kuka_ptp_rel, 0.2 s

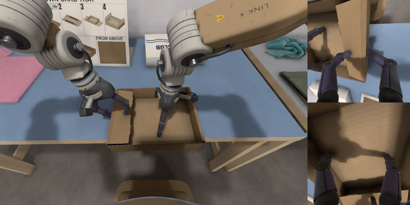R joints 122 -5 -122 95 -49 24 25, 376 -35 815, 1 7 -100, -97 23 0, 126, tips 0 -75 146, 0 74 147. L joints 119 28 -107 117 -60 16 94, 356 125 862, 1 -26 -97, -3 97 -26, 39, tips 0 28 146, 0 -28 146. Torso joints 375. Base. Head 0 52. Camera 109 2 1236, 61 0 -79, 0 -100 0

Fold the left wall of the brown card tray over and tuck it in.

R: PTP_REL {A1 0.00, A2 -0.04, A3 0.00, A4 -0.05, A5 -0.01, A6 0.04, A7 -0.01}
R: GRIP(117.5)
R: SET_thumb({thumb_x 0.0, thumb_y 1.1, thumb_z 0.9})
L: PTP_REL {A1 0.64, A2 -4.33, A3 -0.51, A4 -1.85, A5 -2.47, A6 0.69, A7 1.43}
L: GRIP(36.3)
L: SET_index({index_x 0.0, index_y 1.2, index_z 0.1})
